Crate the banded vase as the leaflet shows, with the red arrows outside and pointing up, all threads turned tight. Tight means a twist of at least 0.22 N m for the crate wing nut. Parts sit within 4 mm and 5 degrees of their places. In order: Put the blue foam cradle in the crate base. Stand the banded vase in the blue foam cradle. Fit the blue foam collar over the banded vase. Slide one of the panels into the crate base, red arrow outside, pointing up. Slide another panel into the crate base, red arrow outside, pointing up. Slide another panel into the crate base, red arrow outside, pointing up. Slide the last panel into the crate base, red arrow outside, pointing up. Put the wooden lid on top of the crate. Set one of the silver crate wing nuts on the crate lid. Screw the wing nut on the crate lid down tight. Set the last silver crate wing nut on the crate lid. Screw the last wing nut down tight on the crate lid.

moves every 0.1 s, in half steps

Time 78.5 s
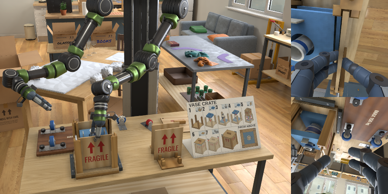C524 R377669597570570512460525588030t500476645i512523646m488523646e391630668 L444686554477597505527511404000t500510644i512493647m488493646e500618639

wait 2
L505500504
hold
Lt500478488
R511498498500494500500 L504500502t500488495i500512495m500510496
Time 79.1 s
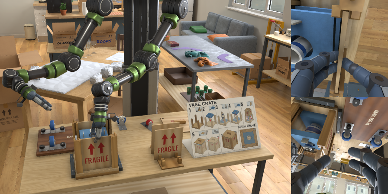C524 R377669597570570512460525588030t500476645i512523646m488523646e391630668 L444688554477597504527510404000t500510644i512493647m488493646e500618639

R528500493499480503500 Lt500499500i500501500m500501500
R552502481499460505500 L504494502t500502500i500499500m500499500
R578504471497440511500 L504482502t500503500i500497500m500497500
R604504460488430523500 L506466503t500503499i500496499m500496499
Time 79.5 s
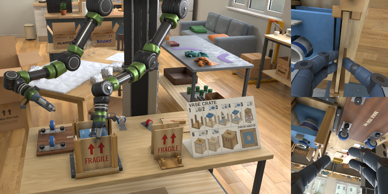C524 R383670594566572523445525580030t500476645i512523646m488523646e392627662 L444687554478597504528511404004t500513645i512491647m488491647e501618639

R628504453474428539500 L510446506t500508500i500489500m500491500
R640504455457432553500 L526436520t500512500i500486500m500487500
R639504460443432561500 L546436538503498501500t500509501
R625502468435430564500 L564444553504498502500
